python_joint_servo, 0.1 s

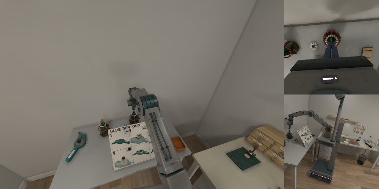R joints -12 55 -1 59 0 56 1, 752 140 196, 17 3 -99, 17 -98 0, 2. Torso joints 590. Base. Camera 13 140 824, 84 -10 -53, -11 -99 0
arm.servo_j([-0.208, 0.964, -0.012, 1.032, 0.002, 0.974, 0.025])
arm.gripper.move(0.002)
torso.move(0.590)
base.move(0.000, 0.000, 0.000)

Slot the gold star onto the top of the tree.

arm.servo_j([-0.208, 0.976, -0.012, 1.040, 0.002, 0.953, 0.026])
arm.gripper.move(0.000)
